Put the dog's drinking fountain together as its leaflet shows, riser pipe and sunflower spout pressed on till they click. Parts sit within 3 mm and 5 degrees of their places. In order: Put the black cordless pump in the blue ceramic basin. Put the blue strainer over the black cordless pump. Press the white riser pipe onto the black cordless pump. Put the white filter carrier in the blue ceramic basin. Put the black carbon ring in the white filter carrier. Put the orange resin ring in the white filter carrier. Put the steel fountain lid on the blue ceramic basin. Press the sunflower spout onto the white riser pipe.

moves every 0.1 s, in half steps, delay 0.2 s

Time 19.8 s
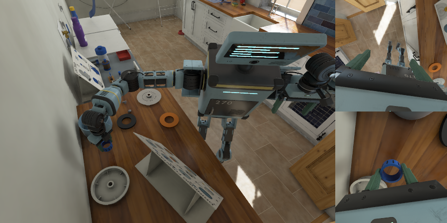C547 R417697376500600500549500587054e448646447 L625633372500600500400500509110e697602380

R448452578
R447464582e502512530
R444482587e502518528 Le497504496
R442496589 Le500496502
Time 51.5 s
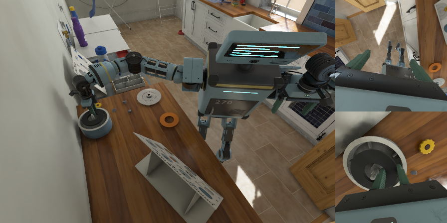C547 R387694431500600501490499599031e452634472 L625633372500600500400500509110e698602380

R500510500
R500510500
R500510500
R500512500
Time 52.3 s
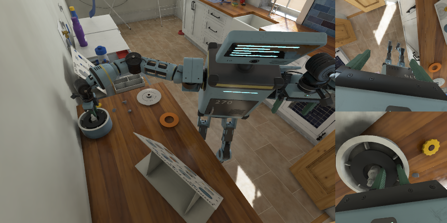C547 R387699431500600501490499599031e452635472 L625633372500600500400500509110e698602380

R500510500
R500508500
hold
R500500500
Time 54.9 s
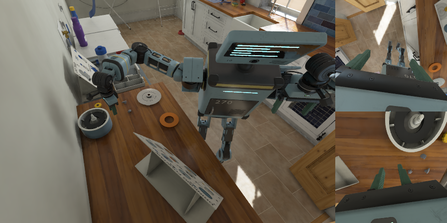C547 R426677415500600500435499576036e459626485 L625633372500600500400500509110e698602380

R599498458500462500500e488516484
R597496460500462498500
R597496458500464498500
R597498458500464498500
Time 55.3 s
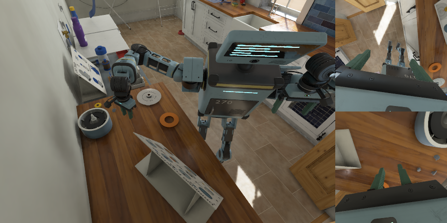C547 R448676406499600500416499554036e457627483 L625633372500600500400500509110e698602381

R597498458500462498500
R595498460500464500500
R590498463500466500500
R574496469500472498500
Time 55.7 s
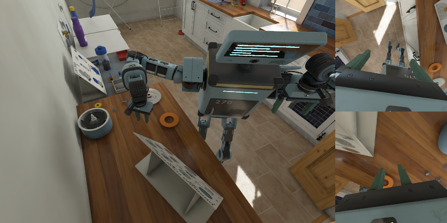C547 R469675396500600500404500529036e453631473 L625633372500600500400500509110e698602381

R555498476500478498500
R531500488
R509500495500496500500
hold
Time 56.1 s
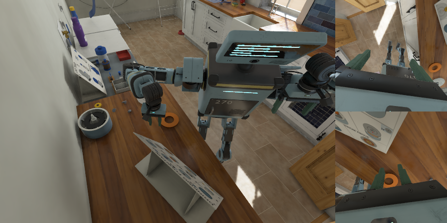C547 R484675390500600500400500509036e449640457 L625633372500600500400500509110e698602381

hold
B500500499
B499499491
B497498476
R498500502 B495497460
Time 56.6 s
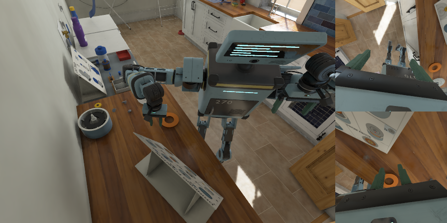C547 R485675390500600500400500509036e449641455 L625633372500600500400500509110e698602380

B493496447
B492495438
B492495434
B493496435
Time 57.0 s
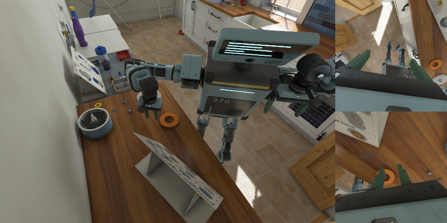C547 R477675405500600500402500520036e448641474 L614633371500600500402500520110e688602372

B493496441
B494496451
B496497465
B498499481
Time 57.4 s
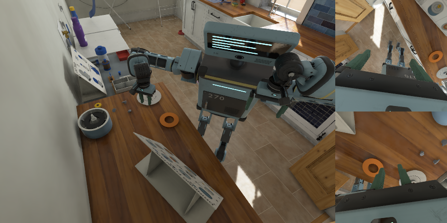C547 R468675433500600500408500539036e453641506 L596633373500600500408500539110e668602359

hold
hold
hold
hold
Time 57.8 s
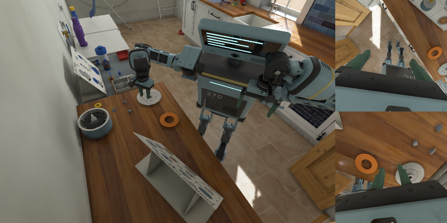C547 R466675443500600500411500545036e457641517 L589633375500600500411500545110e660602355

hold
R515508494500494500522
R530518486500486500500
R543528478500478500500
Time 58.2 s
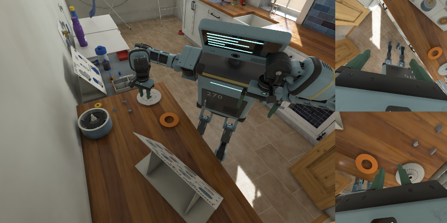C547 R466675443500600500411500545036e456641517 L590633374500600500411500545110e660602355

R551538475500474500500
R553548474500470500500
R551554475500468500500
R547562477500468500500
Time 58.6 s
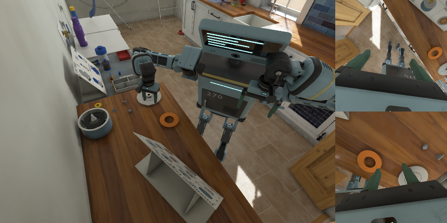C547 R475681439500600500405500531058e454646510 L590633374500600500411500545110e660602355

R542566480500468500500
R532566483500470498500
R524560486500474498500
R517548492500480500500
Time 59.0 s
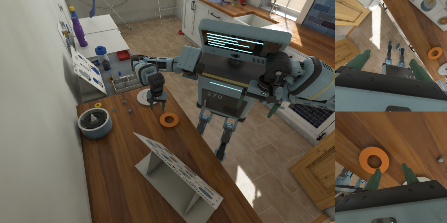C547 R485694434499600500400499507058e451654501 L590633374500600500411500545110e660602355

R511534494500486500500
R506518497
R502506500500498500500
R500500500
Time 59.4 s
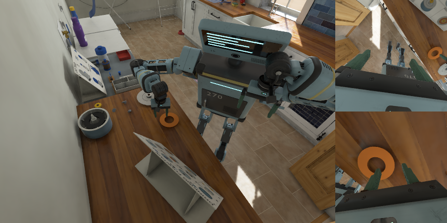C547 R489705432500600500400500491058e451660498 L590633374500600500411500545110e660602355

hold
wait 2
R502514498
R504528497
R504534497
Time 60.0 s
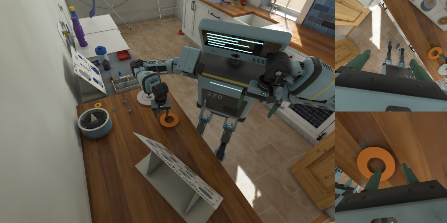C547 R490706431500600500401500490058e451660498 L590633374500600500411500545110e660602355

R504536497
R504532497
R500524500
R500512500
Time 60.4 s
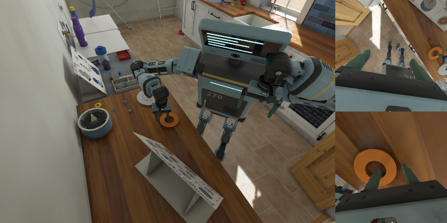C547 R490713431500600500401500490058e452663497 L590633374500600500411500545110e660602355

hold
hold
R500500500500500500460
R500500500500500500460
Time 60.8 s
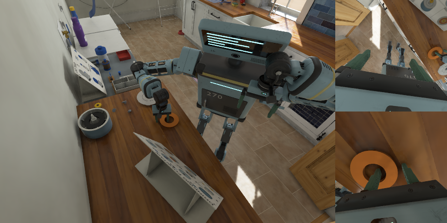C547 R491716431500600500401500490058e452664498 L590633374500600500411500545110e660602355

R500500500500500500460
R500500500500500500464
hold
hold
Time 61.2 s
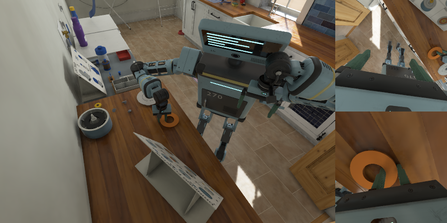C547 R491716431500600500401500490032e452664498 L590633374500600500411500545110e660602355

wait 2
R500478500
R498456500500504500500
R488440502500516500500
R474434502500526500500
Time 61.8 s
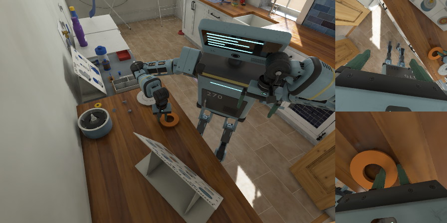C547 R490713431500600500400500490031e452664497 L590633374500600500411500545110e660602355

R446442502500532500500
R419456501500536500500
R407464501500536500500
R405464499500536500500
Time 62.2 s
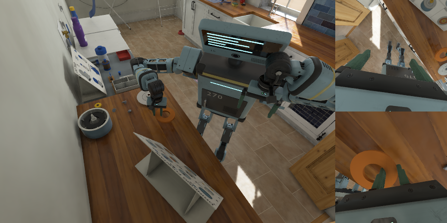C547 R482700431500600500401500511031e451657500 L590633374500600500411500545110e660602355

R405464499500536500500
R405464501500534500500
R407464501500534500500
R407464501500536502500
